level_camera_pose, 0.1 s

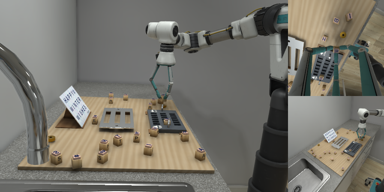R 104 278 1102, 0 100 0, 99 0 -10, 20, tips 0 -17 199, 16 11 199, -11 7 198. Base. Camera 360, 1 25 97, 100 -5 0
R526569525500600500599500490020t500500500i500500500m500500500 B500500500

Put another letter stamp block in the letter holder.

R532570510501600500593500464005t500511497i486487494m508496497
